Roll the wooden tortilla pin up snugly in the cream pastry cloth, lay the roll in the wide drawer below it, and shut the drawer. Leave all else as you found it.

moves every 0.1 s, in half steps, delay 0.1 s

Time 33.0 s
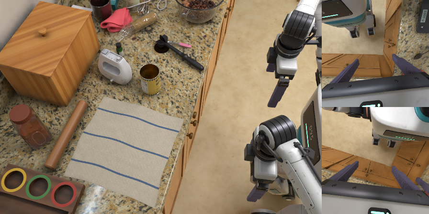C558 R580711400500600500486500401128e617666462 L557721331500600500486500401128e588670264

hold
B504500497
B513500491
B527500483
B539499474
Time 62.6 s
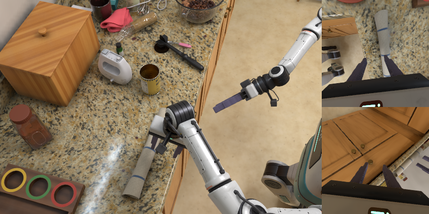C558 R544775420416551480471427438056e651720484 L493744361482598506408481533066e543692294

R485518505496502508500 L483500506
R484518502497502510500e503564503 L485502505e499502509
R484518502497502510500e515594501 L486502507e500498517
R485518505496502508500e523606494 L484500508
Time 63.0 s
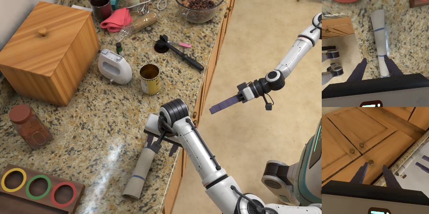C558 R540779420413545480474424440056e652733484 L490744363483598506408482533066e543693297

R486518507496504508500e528606488 L484498508500498500500
R485518505497502510500e526604478 L485500505
R485518505497502510500e527602469 L486502507499500498500
R485518505497504510500e524594464 L484500508
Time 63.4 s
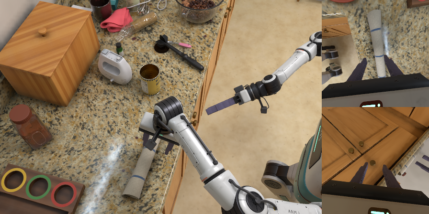C558 R537783421410539480478421442056e658756480 L486744364483598506407482533066e542693302

R486518507497504510500e524586460 L484500508
R485518505495504510500e522578459 L485500505
R487518507496504508500e517566458 L487500505
R491510505498502505500e511542471 L491502503
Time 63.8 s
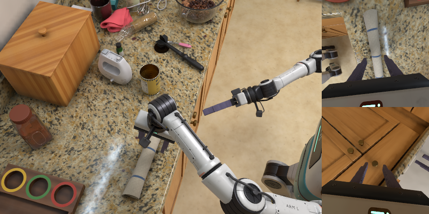C558 R534787423407533482482419445056e662772471 L483744366484599506407483533066e542694307

hold
R500500500 L500500500
hold
hold
hold
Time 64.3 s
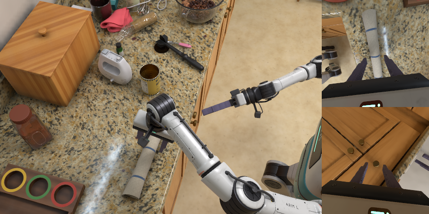C558 R534788423407532482482418446056e663774470 L483744366484598506407483533066e542694307

L498500501
L496500501
hold
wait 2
R493502498 L498506501
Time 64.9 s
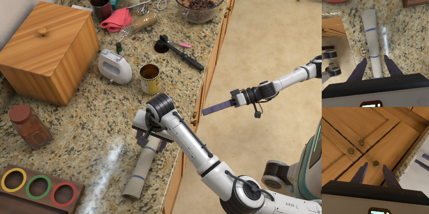C558 R534788423407532482482418446056e663774470 L482744366484598506407483533066e542695308

R486504496e490514489 L496514501
R477506495e482526479 L494528502
R470508492e474530473 L492538503
R463510492e469530471 L491544503
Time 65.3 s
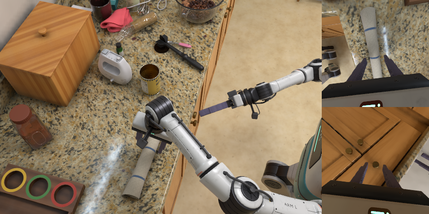C558 R529789422407532482482418446056e659779466 L481750367484598506407483533066e541697308

R461510492 L490544501
R470508493 L492532501
R482504496 L496520501
L499508503
